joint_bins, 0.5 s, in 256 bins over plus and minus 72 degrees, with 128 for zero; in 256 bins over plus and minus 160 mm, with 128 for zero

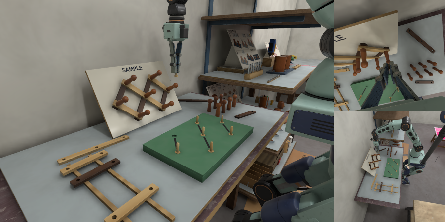R joints -18 33 -19 86 11 63 -5, 575 40 942, 1 0 -100, 1 -100 0, 7. Torso joints 290. Base. Camera 25 705 1073, 63 -69 -36, -74 -67 0

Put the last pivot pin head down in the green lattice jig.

105 111 131 151 122 120 153 0 128 128 128 128
